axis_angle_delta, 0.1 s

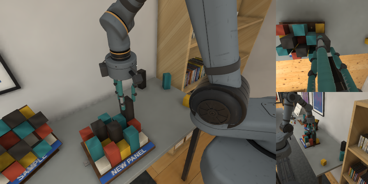R 488 163 196, 11 -4 -99, 64 -76 11, 52. Base. Camera 89 398 557, 65 -49 -57, -63 -77 -5

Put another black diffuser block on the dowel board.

position: 0.1 -0.2 -1.5; gripper: 3.2
base: 0.0 0.0 0.0
